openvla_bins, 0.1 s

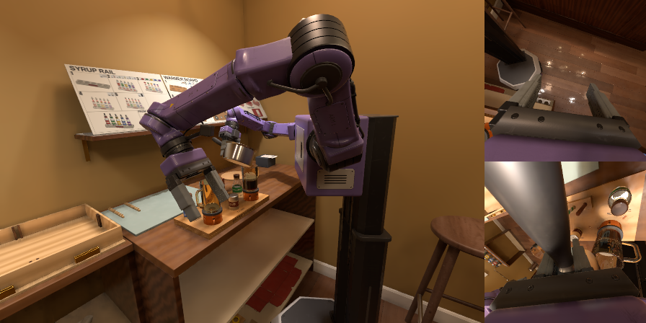R -72 -30 978, -16 96 -25, 67 29 68, 29. L -71 92 463, 51 85 -9, -51 22 -83, 88. Base. Camera 428, -4 -97 -23

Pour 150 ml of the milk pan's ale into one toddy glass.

128 128 128 128 128 128 0 128 128 128 128 128 128 239 128 128 128
